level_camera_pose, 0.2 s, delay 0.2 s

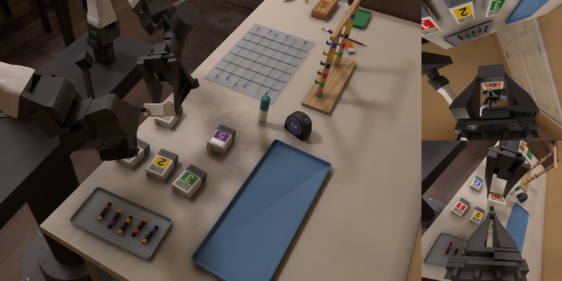R -131 568 609, 40 64 66, 90 -41 -15, 8. L -74 632 689, -15 30 -94, 92 -29 -24, 49. Camera 811, 3 73 68, 100 -4 0
R467642402540564566590459485008 L482658422485530406592471476049

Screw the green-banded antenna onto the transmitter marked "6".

R468642402539564566592479466036 L482658422485530406593471476045
